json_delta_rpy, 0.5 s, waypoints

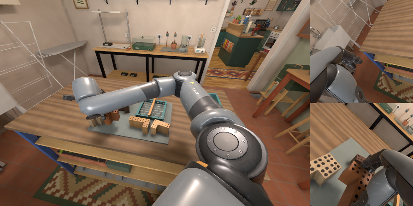R 583 -136 140, 1 1 -100, 70 -71 0, 83, tips 16 -2 124, 28 98 125, 6 98 125, -13 41 57. L 535 284 307, 0 0 -100, -100 0 0, 96, tips 17 13 122, 29 -106 123, 6 -107 125, -18 -107 121. Base. Head -42 40. Camera 113 -35 539, 56 -52 -64, -67 -74 1

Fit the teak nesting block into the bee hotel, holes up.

{"right": {"position": {"x": -9.3, "y": -64.1, "z": 34.0}, "rotation": {"roll": -0.1, "pitch": 0.0, "yaw": 0.0}, "grip": 0.72, "thumb": {"thumb_x": 2.9, "thumb_y": 37.8, "thumb_z": -1.9}, "index": {"index_x": -1.0, "index_y": -18.6, "index_z": 1.8}, "middle": {"middle_x": 0.0, "middle_y": -20.0, "middle_z": -1.0}, "ring": {"ring_x": 0.0, "ring_y": 2.2, "ring_z": -1.4}}, "left": {"position": {"x": 0.4, "y": -0.5, "z": -0.6}, "rotation": {"roll": 0.2, "pitch": 0.0, "yaw": 0.0}}, "head": {"pan": 0.1, "tilt": 0.0}}
